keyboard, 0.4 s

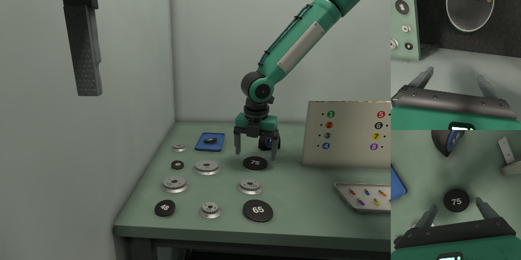R 178 309 705, 7 99 15, 89 0 -45, 97. L -107 29 172, 0 100 0, -16 0 -99, 110. Camera 352, -1 31 95, 100 2 0

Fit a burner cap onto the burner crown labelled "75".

R> f25 k1
